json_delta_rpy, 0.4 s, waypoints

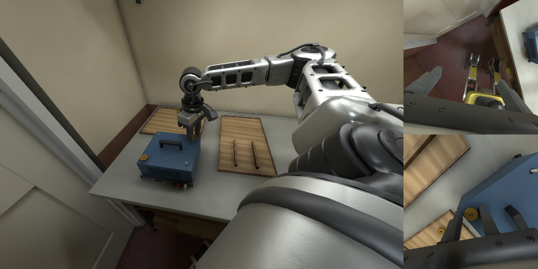R 402 -294 101, 0 0 -100, -25 97 0, 34. L 282 192 366, 0 0 -100, 0 -100 0, 110. Base. Head -42 42. Camera 102 -56 450, 55 -50 -67, -67 -74 0

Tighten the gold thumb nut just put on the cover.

{"right": {"position": {"x": -0.3, "y": 0.6, "z": 0.3}, "rotation": {"roll": -0.1, "pitch": 0.0, "yaw": -22.1}, "grip": 0.00}, "left": {"position": {"x": -0.1, "y": -0.1, "z": 0.0}}}
